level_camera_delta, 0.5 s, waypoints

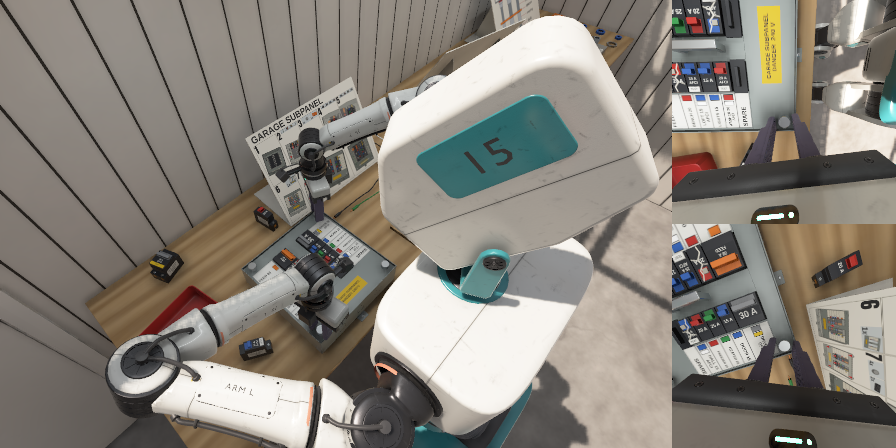R -67 859 692, 0 100 0, -33 0 94, 31. L -49 860 339, 0 100 0, 81 0 -59, 31. Base. Camera 946, -1 80 60, 100 1 0

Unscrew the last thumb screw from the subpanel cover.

R500500500500498500485 L500500500500497500485 B500500500
